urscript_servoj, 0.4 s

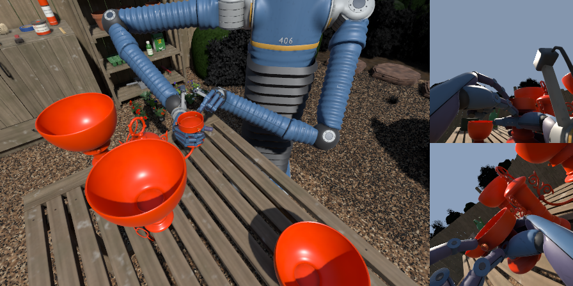R joints 92 81 -124 130 113 37 48, 584 -281 156, 41 91 0, 91 -41 1, 24, tips 17 8 146, 23 50 141, 6 43 138, -10 53 137. L joints 48 -2 -89 109 -73 -99 104, 520 -300 194, 95 -29 -11, -24 -47 -85, 9, tips 23 -22 145, 22 -60 141, 5 -31 67, -8 -29 61. Torso joints 322. Camera 1111 -133 651, -70 -14 -70, -17 99 -3
servoj([1.6017, 1.4106, -2.1633, 2.2661, 1.9663, 0.6447, 0.8301]) # right
rq_move(203) # right
set_thumb([0.017, 0.008, 0.146]) # right
set_index([0.023, 0.050, 0.141]) # right
set_middle([0.006, 0.043, 0.138]) # right
set_ring([-0.010, 0.053, 0.137]) # right
servoj([0.8385, -0.0356, -1.5570, 1.8980, -1.2708, -1.7254, 1.8099]) # left
rq_move(236) # left
set_thumb([0.023, -0.022, 0.145]) # left
set_index([0.022, -0.060, 0.141]) # left
set_middle([0.005, -0.031, 0.067]) # left
set_ring([-0.008, -0.029, 0.061]) # left
set_torso([0.322])

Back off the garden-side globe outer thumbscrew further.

servoj([1.5995, 1.4102, -2.1643, 2.2674, 1.9699, 0.6471, 0.8377]) # right
rq_move(236) # right
set_thumb([0.019, 0.022, 0.147]) # right
set_index([0.020, 0.035, 0.134]) # right
set_ring([-0.010, 0.051, 0.137]) # right
servoj([1.0603, 0.0657, -1.6968, 2.0085, -1.0875, -1.5133, 1.1833]) # left
set_thumb([0.023, -0.021, 0.145]) # left
set_index([0.022, -0.061, 0.142]) # left
set_middle([0.005, -0.030, 0.068]) # left
